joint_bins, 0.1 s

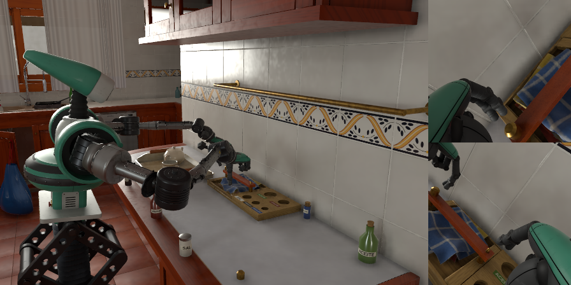R joints 72 55 -66 104 59 -42 29, 601 -134 130, 25 24 -94, 86 39 33, 89, tips 15 -5 125, 24 98 127, 6 100 126, -10 40 65, -22 39 59. L joints 86 34 -80 72 66 -50 23, 689 130 99, 11 -5 -99, -94 33 -12, 39, tips 14 -20 125, 23 -73 126, 6 -74 126, -10 -40 66, -21 -39 59. Torso joints 263. Base. Camera -86 -1312 591, 43 87 -23, 90 -45 -1

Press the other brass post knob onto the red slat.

126 136 130 136 123 123 137 182 128 127 128 128 128 128 128 126 128 128 128 128 128 128 128 129 128 129 129 129 127 127 103 128 128 128 128 128 128 128 128 128 128 128 128 128 128 128 128 128 128 128
